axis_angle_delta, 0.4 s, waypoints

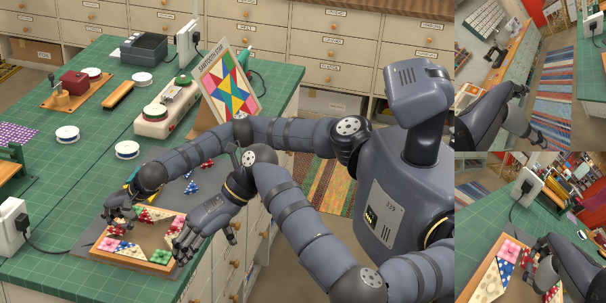R 637 -429 913, 0 0 -100, 72 -69 0, 2, tips 18 34 106, 19 58 108, 7 45 63, -10 43 56, -22 41 51. L 536 -7 1171, 0 0 -100, -100 0 0, 96, tips 15 12 123, 21 -106 124, 4 -106 125, -13 -107 122, -28 -104 102. Camera 851 926 2064, -30 -78 -56, -94 35 1

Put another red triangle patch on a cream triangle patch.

right position: -0.1 0.0 -1.7; rotation: -0.78 -0.54 0.32 1.7; gripper: 0.0; thumb: 0.1 0.8 -0.4; index: 0.2 -0.9 -0.5; middle: 0.0 0.0 0.0; ring: 0.0 0.0 0.0; little: 0.0 0.0 0.0
left position: 0.0 0.0 0.0
